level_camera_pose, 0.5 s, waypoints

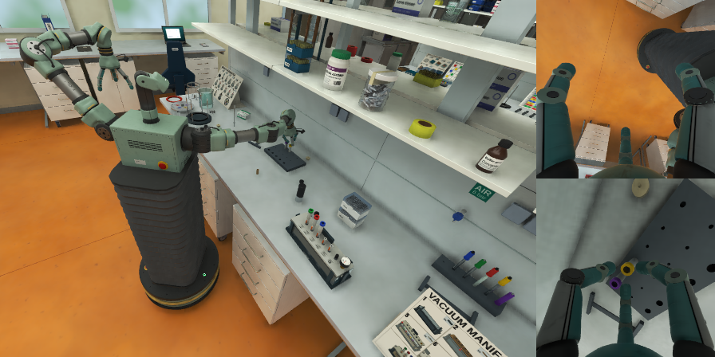R 261 885 1474, 27 93 26, -72 38 -59, 34, tips 0 -25 147, 22 12 147, -22 13 147. L -754 537 1303, 0 100 0, 100 0 -8, 142, tips 0 82 147, 71 -41 147, -71 -41 147. Base. Camera 1903, 7 64 76, 99 -11 0
R565721618527593526428538441034t500500500i500500500m500500500 L311634576500600500600500492142t500500500i500500500m500500500 B500500500

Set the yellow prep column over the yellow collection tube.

R565724621528592527430539440035 L312634575
